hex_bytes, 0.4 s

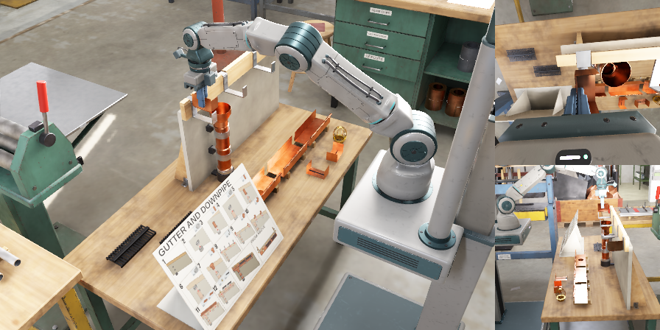R -174 815 1306, -3 100 -1, 52 3 85, 1. Base. Camera 1211, -2 64 77, 100 4 0

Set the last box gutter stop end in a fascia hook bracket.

82F7F9866800800800FF4800800800
